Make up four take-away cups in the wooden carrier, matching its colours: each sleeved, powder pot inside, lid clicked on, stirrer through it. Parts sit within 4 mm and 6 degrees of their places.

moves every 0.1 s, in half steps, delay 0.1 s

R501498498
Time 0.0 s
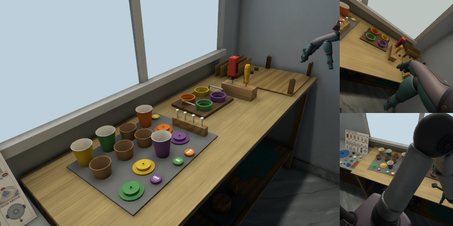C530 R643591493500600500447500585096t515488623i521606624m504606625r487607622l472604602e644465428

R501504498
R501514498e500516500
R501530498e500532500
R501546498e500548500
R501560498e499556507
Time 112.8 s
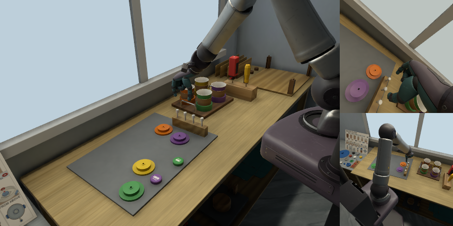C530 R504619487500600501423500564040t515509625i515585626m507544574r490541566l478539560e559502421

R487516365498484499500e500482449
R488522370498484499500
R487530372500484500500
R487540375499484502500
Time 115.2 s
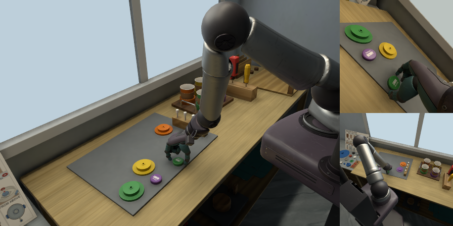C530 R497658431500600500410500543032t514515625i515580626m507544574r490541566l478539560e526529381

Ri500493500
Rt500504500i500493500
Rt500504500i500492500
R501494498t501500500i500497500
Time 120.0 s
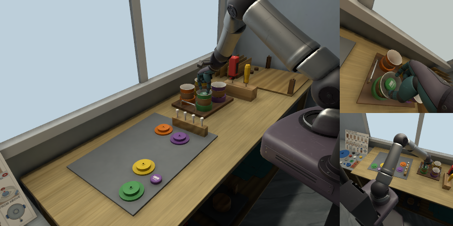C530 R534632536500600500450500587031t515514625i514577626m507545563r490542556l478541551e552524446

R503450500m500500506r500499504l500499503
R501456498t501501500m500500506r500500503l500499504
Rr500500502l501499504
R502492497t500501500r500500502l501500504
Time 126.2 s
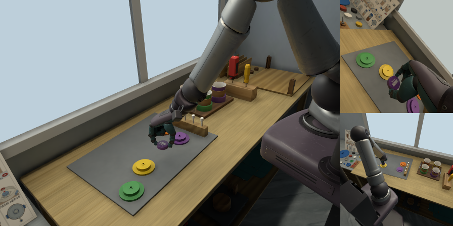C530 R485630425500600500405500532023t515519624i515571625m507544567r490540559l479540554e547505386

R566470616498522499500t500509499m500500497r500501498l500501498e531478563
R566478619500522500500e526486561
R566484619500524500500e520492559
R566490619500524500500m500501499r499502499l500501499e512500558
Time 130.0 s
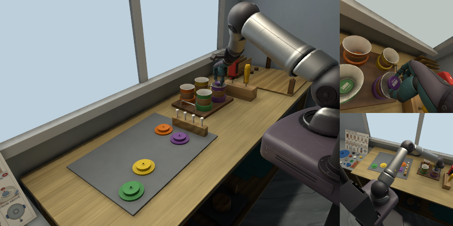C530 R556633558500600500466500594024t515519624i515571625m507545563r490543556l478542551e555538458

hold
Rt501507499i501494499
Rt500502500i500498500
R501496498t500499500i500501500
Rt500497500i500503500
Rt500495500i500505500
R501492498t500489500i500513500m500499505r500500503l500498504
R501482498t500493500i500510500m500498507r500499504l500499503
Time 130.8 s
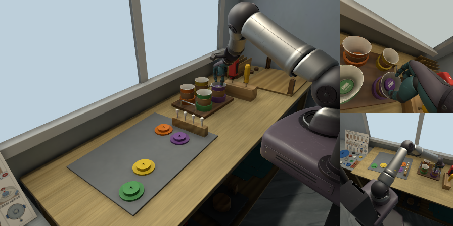C530 R556632558500600500466500594030t515515624i515576625m507545563r490543556l478542551e555537458

R501464498m500499508r500498507l501498506
R501450498m499500506r500499504l501500503
R501458498m499500505r500501504l500500503
Rr500500502l500500502
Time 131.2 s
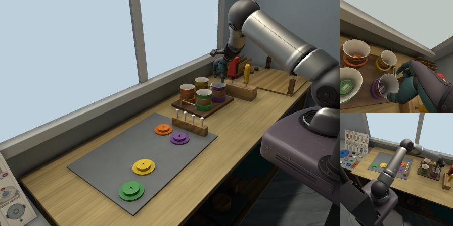C530 R556627558499600500466500594040t515509624i515584625m506544572r490541562l478540556e555535456

Rr500500502
R501498498
Rr500500501l501500501
Rr500499501
Rt500498500i501503500m500500504
Rt500492501i503511501m499505523
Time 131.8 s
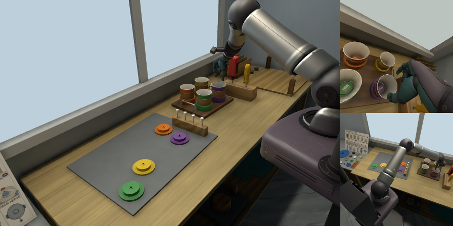C530 R556625558500600500466500594040t515509624i515584625m506543574r490541565l479540559e555534455

Rt500484500i506517500m499529544
Rt500482499i506517499m501552544r500500501l500499501
Rt500487498i502510498m501552527
Ri503504499m501537508
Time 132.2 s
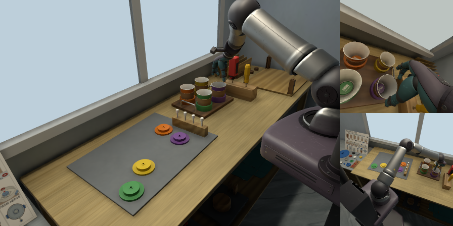C530 R556625558500600500466500594085t515491624i521604625m506580623r490540566l479539559e555534455

Rm500518500
Rm500508499
R498498496t500505501i501495501m500495499
R485492483500498500500t500511501i500488501m500488500
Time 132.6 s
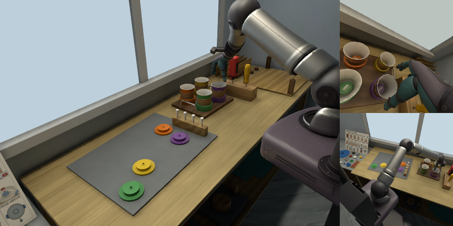C530 R556625558500600500466500594096t515488623i523605624m506606625r490540566l479539560e555534455

R468484467500494500500t500514501i500487500m500488500
R441482443500490500500t500504501i500499500m500499500
R420484424500486500500t500508501i500498500m500497500r500500498l500500498
R407490411500484500500t500502500i500498500m500499500r500500499l500500499e467458438
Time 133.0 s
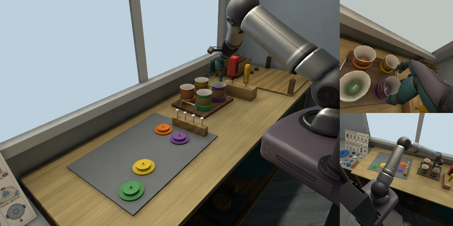C530 R549623552500600500462500593081t515499625i523595626m506596625r490540566l479539560e553531452

R403494407500482500500t500507500i500493500m500495500r500500499e471460436
R403496407500482500500t500507500i500495500m500496500r500500497l501500497e473464438
R402498404498482499500t500500499i500499500m500497500r500500501l501500501e471470436
R404498406498482499500t500501500i500499500m500498500r500500501l500500501
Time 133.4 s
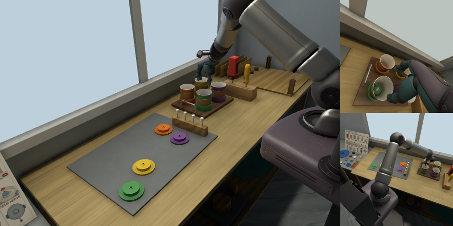C530 R532622536500600500453500588067t515507625i523589626m506591625r490540564l479539557e547524441

R404498406500482500500t500496499i500502500m501500500r500500502l500500502
R403500407500482500500r500500501
R403504407500484500500
R403510407500484500500t500499500
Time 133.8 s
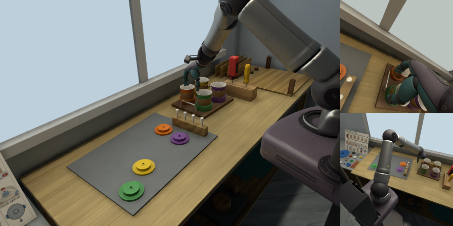C530 R515622520500600500444500583071t515504624i523590626m507590625r490540566l479539559e543519430

R405516407500482500500m499500500
R407524408500482500500
R407534411500482500500
R413552416500484500500e473520476
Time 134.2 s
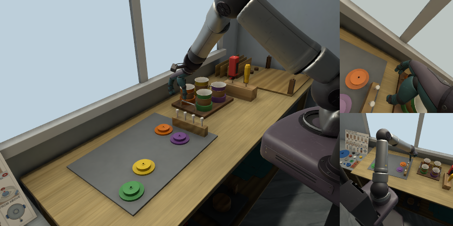C530 R498625505500600500436500577072t515503624i523590626m506590625r490540566l479539559e538518420

R418568423500486500500e473530492
R436588436500488500500
R450598450
R472596468499496502500
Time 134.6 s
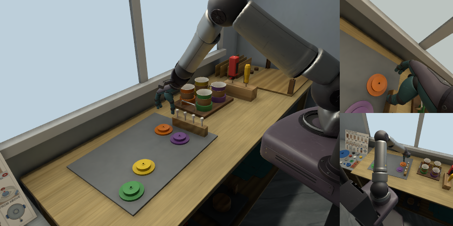C530 R484638492501600500429500571072t515504624i523591626m506590625r490540566l479539559e534523417

R486578482499498502500
R496548492
hold
R503504500
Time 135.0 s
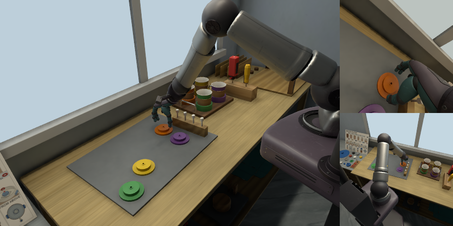C530 R481650489501600499429501570072t515504624i523591626m506590625r490540566l479539559e531530422

hold
hold
R502514501t500506500i500496500m500495500
R503528502502500501500
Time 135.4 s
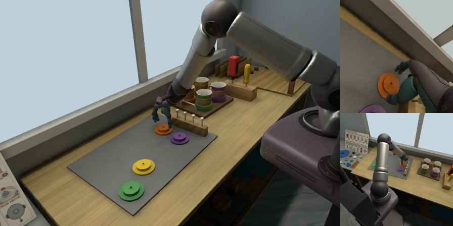C530 R481651489500600500428501570072t515504624i523590626m506590625r490540566l479539559e530531422

R503534502i500496500m500495500
R503528500t500505500i500496500m500495500
R503516500t500505500i500496500m500495500
Ri500496500m500495500
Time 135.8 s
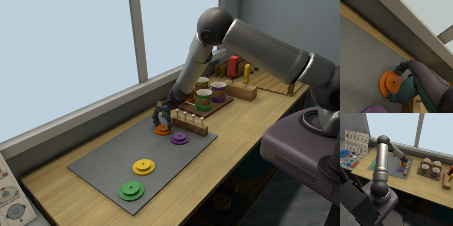C530 R481656489500600500428500570058t515511624i523585626m506583625r490540566l479539559e527536421

R503502500t500504500i500496500m500495500
Rt500504500i500495500m500495500
Rt500499500i500495500m501500500
Ri500495500
Rt500504500i500499500m500498500
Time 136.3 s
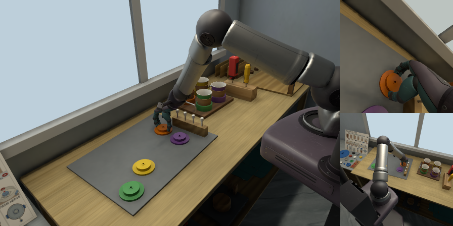C530 R481657489500600500428500570051t515513624i523580626m506579625r490540566l479539559e527537421

R503496500t501510499i500498499m500495499r500500497l500501498
R503476500t501511499l501500497
R503450500t501510499i500496499m500495499r500500497l501500497
R503416500r500500497l501501498e548428513
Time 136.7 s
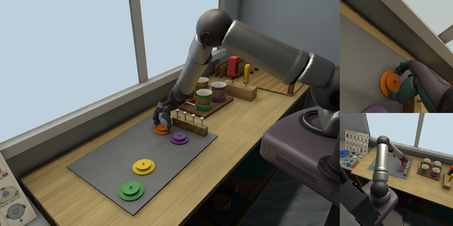C530 R481656489500600500428500570049t515514624i524579625m506578625r490540564l479539558e527536421

R503390502r500500497l501500498e546422493
R510380516r500500497l500500498
R521382535500504500500
R534400560500506500500t500508499r500501497l500500498
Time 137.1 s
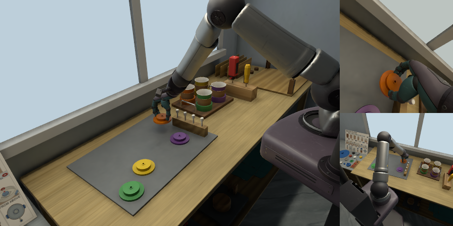C530 R481640490499600500428499570048t515515624i524579625m506578625r490540561l479539555e535524421

R545418582500508500500
R553442601500510500500
R557460609498510499500r500501498l500501498
R557476614500510500500t500508499i499495500m500494499
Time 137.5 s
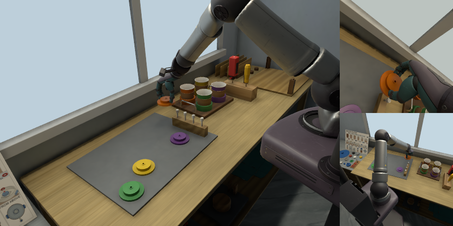C530 R488625503500600501432499573047t515516624i524579625m506578625r490541558l479539553e536521419

R559484616500512500500e511532567
R560494617500512500500r499501499l500501499
R559496616500512500500
R559500616502512501500
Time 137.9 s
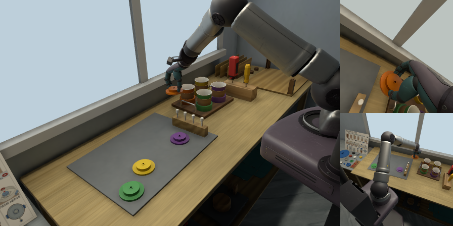C530 R497622523500600500437500577046t515516624i523577625m507577625r490542556l478541551e537526429

R559504616502512501500
R559510613502510501500
R555514608502510501500
R544522586502508501500
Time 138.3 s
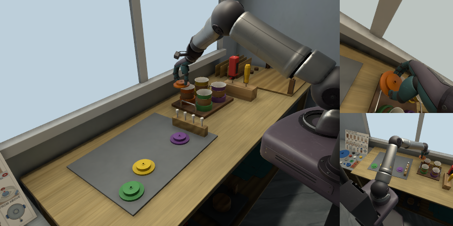C530 R507622543500600500442500581045t515516624i523577625m507576625r490542556l478541551e540535442

R532528559
R519524531
R510512513500502500500
hold
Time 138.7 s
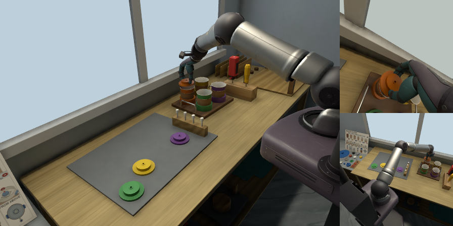C530 R513627555500600500445500583045t515516624i523577625m507576625r490542556l478541551e544544451

hold
hold
R502504497507500501500
R504512498510500500500
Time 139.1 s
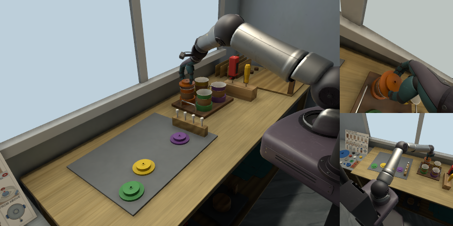C530 R513627555500600500445500584048t515514624i523578625m507577625r490542556l478541551e544545452

R504518495i500497500m500495499r500501500
R502522497
R502526497
R503526500e504514511
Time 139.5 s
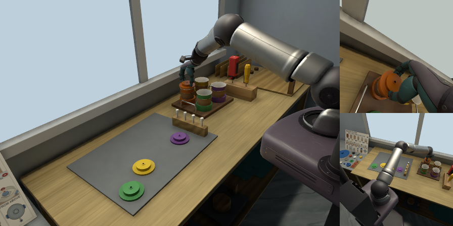C530 R513631555500600504445497584049t515514624i524579626m507578625r490543556l478541551e543545451

R503526500e505512509
R503526500
R503528500
hold
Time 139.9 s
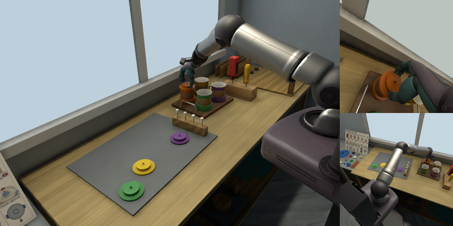C530 R513632555500600504445496584050t515513624i524578625m507577625r490543556l478541551e544546452

hold
R502524497
R502510497
R502494497
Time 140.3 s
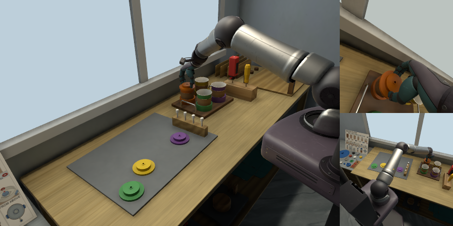C530 R513632555500600504445497584050t515513624i524578625m507577625r490543556l478541551e544547453

R504478498
R503462500i500495500l500501500
R504462498
R502476497
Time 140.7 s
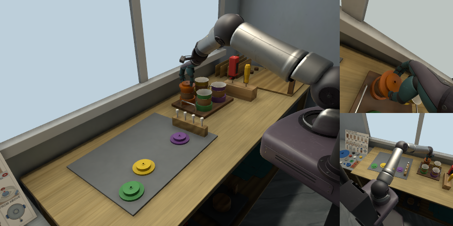C530 R513629556500600504445497584050t515513624i524578626m507577626r490543556l478542551e543545451

hold
hold
hold
R503508500
R502520501
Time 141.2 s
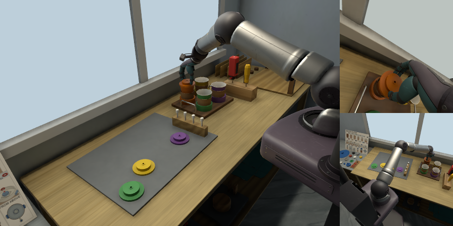C530 R513628555500600504445497584050t515513624i524578626m507577626r490543556l478542551e543543451

R502528501
R503524500
R504514498
hold
